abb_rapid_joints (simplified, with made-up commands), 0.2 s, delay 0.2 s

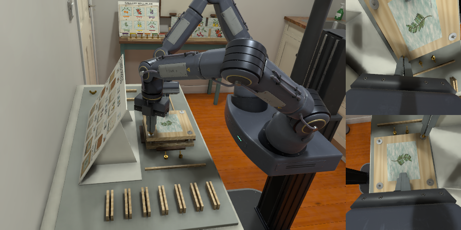R joints -11 37 -14 107 35 42 -118, 446 -84 80, 0 57 -82, 100 0 0, 0. L joints 0 54 34 82 -49 69 -70, 519 43 94, 0 0 -100, -86 51 0, 2. Torso joints 533. Base. Camera 619 835 656, -18 -83 -53, -98 17 7
T_ROB_R: MoveAbsJ [-10.8,36.9,-14.2,107.4,35.2,42.5,-118.4], v10, fine, tool0;
T_ROB_R: g_MoveTo 0.0;
T_ROB_L: MoveAbsJ [-0.2,54.1,34.0,82.2,-49.5,69.1,-69.6], v10, fine, tool0;
T_ROB_L: g_MoveTo 2.0;
Set_torso [532.7];
Set_base [0.0,0.0,0.0];

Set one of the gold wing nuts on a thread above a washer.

T_ROB_R: MoveAbsJ [-10.8,37.6,-14.2,107.4,35.3,41.7,-118.6], v20, fine, tool0;
T_ROB_R: g_MoveTo 0.3;
T_ROB_L: MoveAbsJ [0.7,54.5,35.5,82.3,-50.7,69.5,-78.6], v30, fine, tool0;
T_ROB_L: g_MoveTo 33.5;
Set_base [0.0,0.1,0.0];
